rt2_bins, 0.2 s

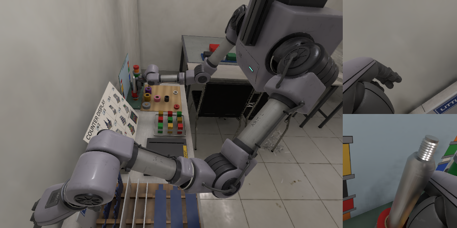R 584 -415 900, 25 24 -94, 63 -78 -3, 29, tips 14 14 125, 23 72 126, 5 45 63, -12 43 56, -28 39 51. L 615 441 1146, 0 -2 -100, -100 1 0, 96, tips 15 12 123, 26 -105 124, 5 -106 125, -16 -106 122, -40 -102 103. Base. Camera 402 605 1633, -7 -73 -68, -100 3 7

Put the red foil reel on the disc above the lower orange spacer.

0 128 128 125 128 128 128 219 128 128 128 128 128 128 128 128 128 128 128 128 128 128 128 128 128 128 128 128 128 0 128 128 128 128 128 128 128 128 128 128 128 128 128 128 128 128 128 128
